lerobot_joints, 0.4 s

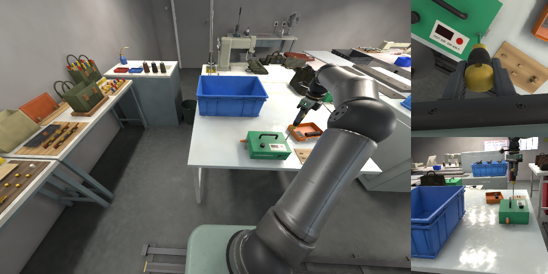R joints 43 41 24 62 -16 80 -58, 583 -321 259, 1 0 -100, 58 -81 1, 31. Torso joints 450. Base. Camera 13 152 703, 69 2 -72, 2 -100 0
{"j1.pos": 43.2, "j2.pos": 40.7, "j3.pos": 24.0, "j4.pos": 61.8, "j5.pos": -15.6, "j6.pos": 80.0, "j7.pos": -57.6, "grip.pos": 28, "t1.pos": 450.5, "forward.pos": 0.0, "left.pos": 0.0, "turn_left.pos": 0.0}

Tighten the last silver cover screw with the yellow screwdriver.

{"j1.pos": 47.9, "j2.pos": 42.8, "j3.pos": 34.0, "j4.pos": 61.2, "j5.pos": -22.3, "j6.pos": 81.8, "j7.pos": -109.0, "grip.pos": 20, "t1.pos": 450.6, "forward.pos": 0.0, "left.pos": -0.1, "turn_left.pos": 0.0}
